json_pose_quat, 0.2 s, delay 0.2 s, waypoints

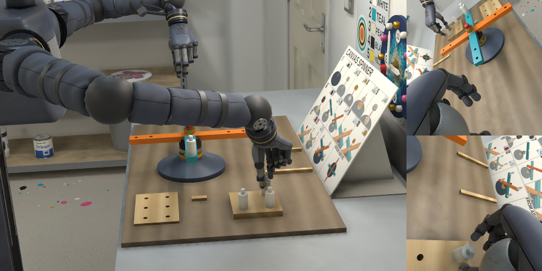R 611 -270 919, 0 0 -100, 49 87 0, 22, tips 15 21 124, 15 73 126, 6 43 74, -10 41 66, -22 39 60. L 431 271 1040, 0 1 -100, -19 98 1, 44, tips 15 -17 125, 23 -76 125, 6 -76 125, -10 -40 66, -22 -39 60. Base. Camera 409 -1687 1569, 4 93 -35, 100 -6 -4
{"right": {"position": [0.611, -0.270, 0.919], "rotation": [0.002, 0.252, 0.968, -0.001], "gripper": 0.022, "thumb": [0.015, 0.021, 0.124], "index": [0.015, 0.073, 0.126], "middle": [0.006, 0.043, 0.074], "ring": [-0.010, 0.041, 0.066], "little": [-0.022, 0.039, 0.060]}, "left": {"position": [0.431, 0.271, 1.040], "rotation": [0.001, 0.094, -0.996, -0.003], "gripper": 0.044, "thumb": [0.015, -0.017, 0.125], "index": [0.023, -0.076, 0.125], "middle": [0.006, -0.076, 0.125], "ring": [-0.010, -0.040, 0.066], "little": [-0.022, -0.039, 0.060]}, "base": [0.000, 0.000, 0.000]}

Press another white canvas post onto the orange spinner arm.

{"right": {"position": [0.611, -0.271, 0.909], "thumb": [0.015, 0.020, 0.124], "ring": [-0.010, 0.041, 0.065], "little": [-0.021, 0.039, 0.059]}, "left": {"rotation": [0.003, 0.094, -0.996, -0.001], "gripper": 0.045, "ring": [-0.010, -0.041, 0.066]}}
